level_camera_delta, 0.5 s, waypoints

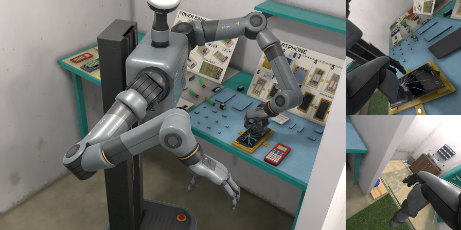R 120 772 748, 0 100 0, 97 0 -25, 96, tips 17 -13 122, 29 106 123, 6 107 125, -18 107 121. L 359 975 1313, -1 100 0, 84 1 -54, 34, tips 17 -12 123, 27 -81 125, 6 -44 75, -13 -40 67. Base. Camera 1026, 1 57 82, 100 -2 0

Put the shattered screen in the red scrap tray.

R500500500500500500500t500500500 L502511499500500499499t500500500i500500500m500500500r500500500 B500500500
